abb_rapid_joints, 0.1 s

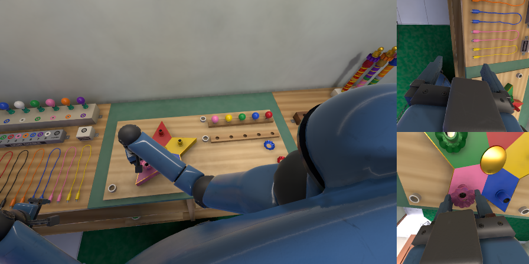R joints -28 20 87 0 -108 32, 499 8 878, 0 0 -100, -7 -100 0, 55. L joints 26 -1 128 0 -102 29, 438 388 959, 37 18 -91, 78 -59 20, 94. Torso joints 701. Base. Camera 93 -34 1617, 49 -27 -83, -48 -88 0
T_ROB_R: MoveAbsJ [-28.2,20.4,87.3,-0.2,-107.6,32.0], vmax, fine, tool0;
T_ROB_R: g_MoveTo 54.7;
T_ROB_L: MoveAbsJ [25.7,-1.4,127.7,0.0,-102.2,29.2], vmax, fine, tool0;
T_ROB_L: g_MoveTo 94.0;
Set_torso [700.5];
Set_base [0.0,0.0,0.0];

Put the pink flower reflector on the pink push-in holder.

T_ROB_R: MoveAbsJ [-28.3,20.2,87.0,-0.2,-107.2,32.0], vmax, fine, tool0;
T_ROB_R: g_MoveTo 51.5;
